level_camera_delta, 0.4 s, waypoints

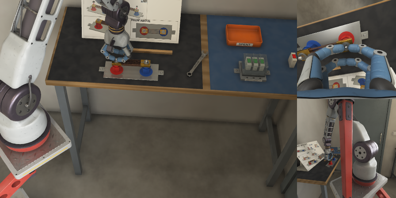R -89 1186 1145, 0 100 0, -96 0 27, 8, tips 19 -12 129, 18 12 130, -18 6 126, -18 -6 126. Base. Camera 2095, 2 78 62, 100 -3 0

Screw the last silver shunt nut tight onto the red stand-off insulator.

R512501490500600500492t499519487i500470476m500478484r500522483 B500500500
